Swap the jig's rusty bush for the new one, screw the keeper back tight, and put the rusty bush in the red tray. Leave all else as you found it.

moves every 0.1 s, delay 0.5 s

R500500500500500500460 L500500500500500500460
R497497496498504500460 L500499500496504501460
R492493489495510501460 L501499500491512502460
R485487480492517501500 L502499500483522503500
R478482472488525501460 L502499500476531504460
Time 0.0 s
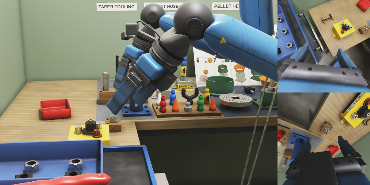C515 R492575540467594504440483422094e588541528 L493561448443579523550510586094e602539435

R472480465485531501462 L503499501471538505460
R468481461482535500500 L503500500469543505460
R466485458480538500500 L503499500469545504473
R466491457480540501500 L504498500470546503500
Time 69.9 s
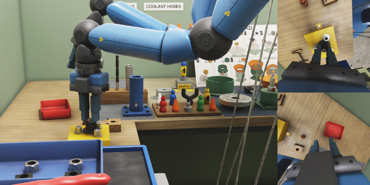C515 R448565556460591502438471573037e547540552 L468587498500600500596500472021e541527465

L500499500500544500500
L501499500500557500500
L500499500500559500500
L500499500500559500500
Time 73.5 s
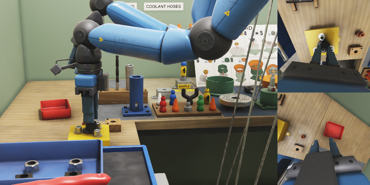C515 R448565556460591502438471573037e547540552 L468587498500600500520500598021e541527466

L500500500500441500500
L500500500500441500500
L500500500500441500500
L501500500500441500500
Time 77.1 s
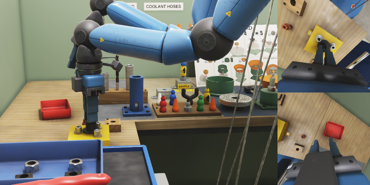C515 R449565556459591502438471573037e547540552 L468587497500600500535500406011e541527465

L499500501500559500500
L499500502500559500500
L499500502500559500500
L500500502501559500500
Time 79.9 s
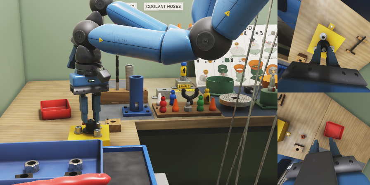C515 R448565556460591502438471573037e547540552 L468587497500600500412500452021e541527465

L500499500500441500500
L500500500500441500500
L500500500500441500500
L500499500500442500500
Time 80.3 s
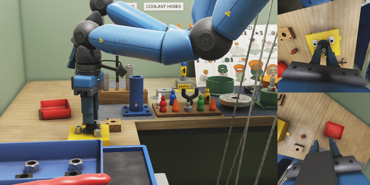C515 R448565556460591502438471573037e547540552 L468588498500600500483500402021e541527465

L500499500500442500500
L500500500500441500500
L501500500500441500500
L501500500500441501500
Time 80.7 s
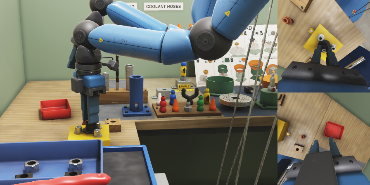C515 R448565556460591502438471573037e547540552 L468588497500600500566500425021e541527465

L500500500500441501500
L500500500500445500478
L500499500500464500500
L500499500500485500500
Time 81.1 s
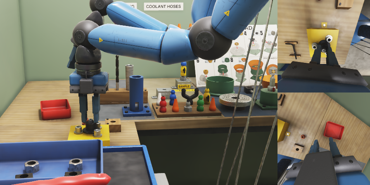C515 R448565556460591502438471573037e547540552 L468588498500600500600500504021e541527465

hold
hold
L501500500500500500500
hold
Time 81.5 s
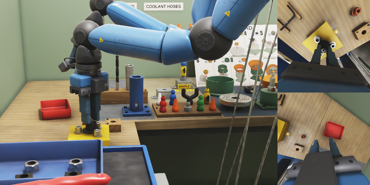C515 R448565556460591502438471573037e547540552 L468588498500600500565500576021e541527465

hold
hold
L501500500500525500500
L501500500500550500500
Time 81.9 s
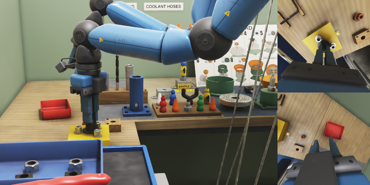C515 R448565556460591502438471573037e547540552 L468587497500600500559500581011e541527465

L501500500500558500500
L500500500500559500500
L500500500500559500500
L500500500500559500500
L500500500500559500500
L500500500500559500500
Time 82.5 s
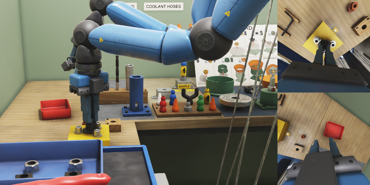C515 R448565556460591502438471573037e547540552 L468587497500600500584500554011e541527465

L499500500500558500500
L499500500500559500500
L499500500500559500500
L499500501500559500500
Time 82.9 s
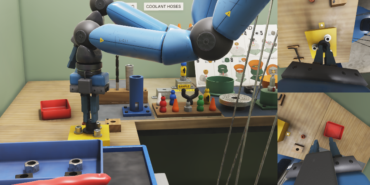C515 R449565556460591502438471573037e547540552 L468587498500600500595500468011e541527465

L499500501500559500500
L499500501500559501500
L499500501500559501500
L499501501500559500500
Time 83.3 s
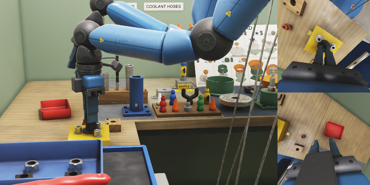C515 R449565556460591502438471573037e547540552 L468587497500600500535500406011e541527465

L500501501500560500500
L500501501500560500500
L500501501500560500500
L500501500500560500500
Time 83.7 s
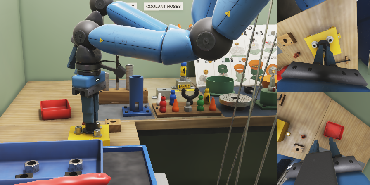C515 R448565556460591502438471573037e547540552 L468587497500600500448500414011e541527465

L500501499500559500500
L499501499500559500500
L499501500500560500500
L499501501500560500500
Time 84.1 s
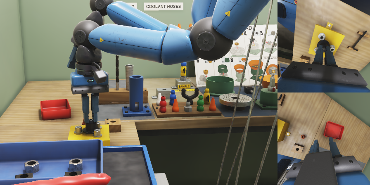C515 R448565556460591502438471573037e547540552 L468587498500600500401500486012e541527465

L500501501500560500500
L500501501500556500510
L501501501500536500500
L501501501500515500500
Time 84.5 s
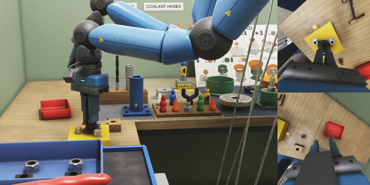C515 R449565556459591502438471573037e547540552 L468587497500600500427500569012e541527465

L501501501500505500500
hold
hold
hold
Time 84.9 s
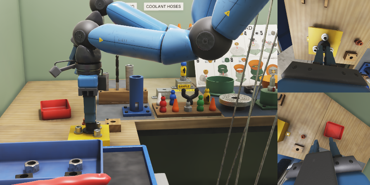C515 R448565556460591502438471573037e547540552 L468587497500600500506500600011e541527465

hold
hold
hold
L500500499
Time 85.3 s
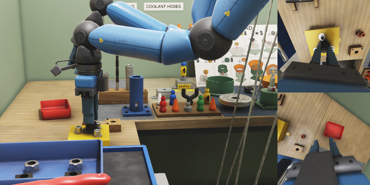C515 R448565556460591502438471573037e547540552 L468588498500600499520501598021e541527465

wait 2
L500500500
hold
L500498500
L500489500
L500479499500499500540
L500467494500496501540
L500460486500490503540
L500466471501478506540
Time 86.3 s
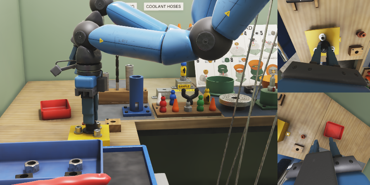C515 R448565556460591502438471573037e547540552 L468588497500600499520501598021e541527465

R500500498500499500476 L500475456502468508540
R499501490501497501500 L499480448503463509540
R497503480502495501500 L498481447504461510531
R495505467504491501500 L499482447505462510500
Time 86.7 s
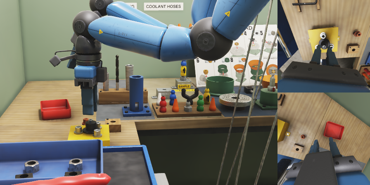C515 R448565556460591502438471573037e547540552 L468579496499600500517501599021e541527465

R493507456505488502500 L499482448506463510500
R492508449506486502500 L498482449508463511500
R492509446507485502500 L498482450509463511500
R492509445507485502500 L499482452510466510500
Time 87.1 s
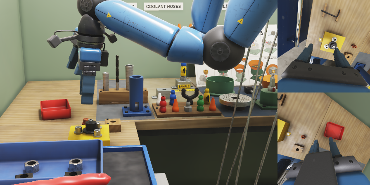C515 R448565554459591501437470571033e547540551 L467566480487599500475497597077e547532457

R492508445506485502500 L499484457510470509500
R491508445506484502500 L499488468508478507500
R491509445507484502500 L499492479505485505500
R492509446507485502500 L499496490503493503500
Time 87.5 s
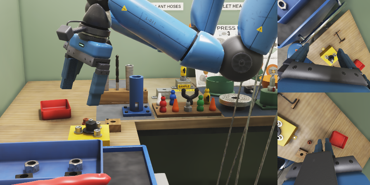C515 R445568536457590501426464557013e546540548 L466558457472596499428480566094e554536449

R492509445506485502500 L500499497501498501500
R491509445506485503500
R492510448507486503500
R495518463505490502500
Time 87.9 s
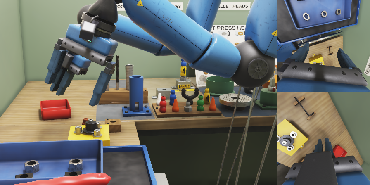C515 R441572512454589500417457534013e540538541 L466551438460592498411462524094e558537443

R497526479502494501500
R498526492
R500520499
R501511501500500500500
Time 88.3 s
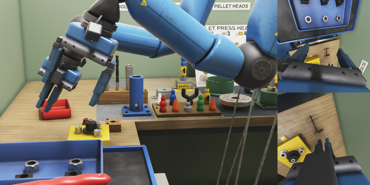C515 R437577487451587499413452510013e533533530 L465550435458591497410459517094e559537443

hold
hold
hold
R500500500 L500500500
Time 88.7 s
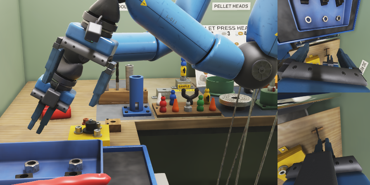C515 R435587476450587499414450498013e529530524 L465550435458591497410459517094e559537443

R500505500e500505500 L500505501e499505500
R500513501e500514500 L500513501e499513500
R500519501e500520500 L500519500e500520500
R499520500e500521500 L500520500e499521500
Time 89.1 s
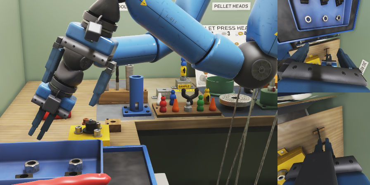C515 R435589476450586499414450498013e529530524 L465550436458591497410459517094e559537443

R500516499e500518500 L500517500e499518500
R500509500e500510500 L500509500e499510500
hold
L501499500
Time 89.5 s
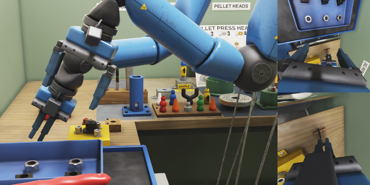C515 R435592476450587499414450498013e529532524 L465553436458591497410459517094e559540443

hold
hold
R498504499
R495509499
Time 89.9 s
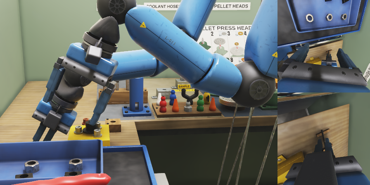C515 R435599476450587499413450498013e529540524 L465560436458591497410459517094e559548443

R494511500
R495511501
R494510500500499500500
R494510500
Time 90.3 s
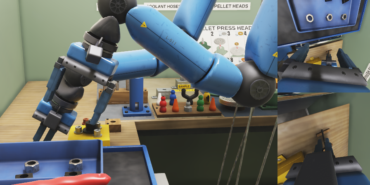C515 R435599476450586499414450498013e529540524 L465560436458591497410459517094e559547443

R494511501
R494511501500501500487
hold
hold
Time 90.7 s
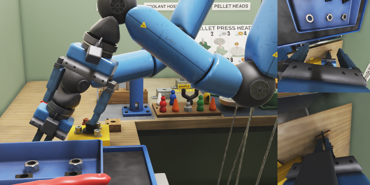C515 R433603476450587499413450498013e526538522 L465560436458591497410459517094e559547443

hold
hold
hold
R497499499
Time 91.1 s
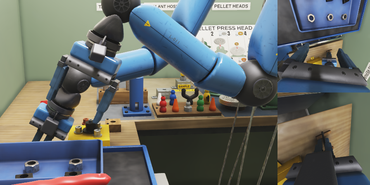C515 R433604476450587498413450497013e525537522 L467560436458591497411459517094e559547443

R501488500
R502477500
R502466500
R501457500499500500500
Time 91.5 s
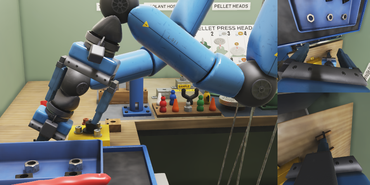C515 R432606476450587498413450498000e525537522 L466560436458591497410459517094e559548443

R502453502494504499500
R504454506487510499500
R509466511476517497500
R513481515466524495500
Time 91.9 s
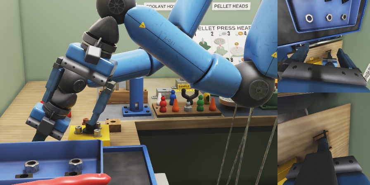C515 R431602476450587498414450498000e525537522 L465560436458591497410459517094e559547443

R515489517462527493500
R515492517462527490500
R515493517462525487500
R515493516462524486500
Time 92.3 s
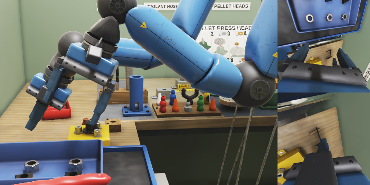C515 R432582477450586493414451509000e528540525 L465560435458591497410459517094e559547443

R515492516462523483500
R515492517463521481500
R515491518463519478500
R515491517463517477500
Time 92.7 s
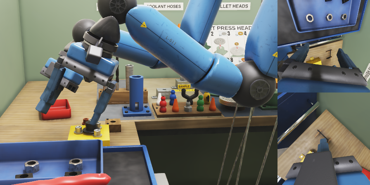C515 R439576484451580466424479561000e538546537 L466560436458591497410459517094e559547443

R515491517463515475500
R515492517464513474500
R513496515469510476500
R511503512475506480500
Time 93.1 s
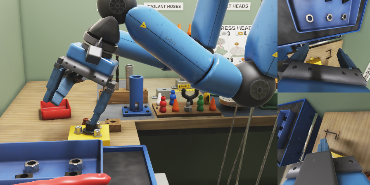C515 R445572491452565441452538579000e549550546 L465560436458591497410459517094e559547443

R507512507486503488500
R503519502495501496500
R500520500
R500517500
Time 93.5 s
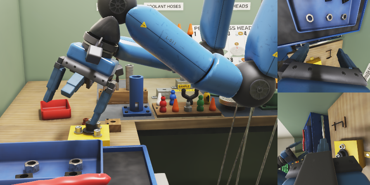C515 R452568499456542421493586550000e557552550 L465560436458591497410459517094e559547443

R500510500
hold
hold
hold
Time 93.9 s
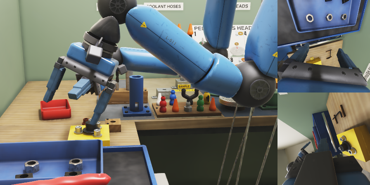C515 R455573503458531415514595527000e560552551 L465560436458591497410459517094e559547443

hold
R502495500498496497522 L494503508500499500460
R505489500496491494500 L487508517501498501460
R507481501493485491500 L479512528502497502460
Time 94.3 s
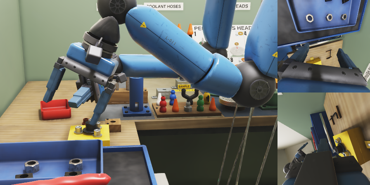C515 R455578503458531415513595528000e559552551 L465560436458591497410459517094e559547443

R509475502489481489500 L473516536502496502500
R510471502486478488500 L469518542502496502500
R511469503484477488500 L467520544503495503460
R511468503482479489500 L466520545503495503460
R510471504483483491500 L467519545503495503460
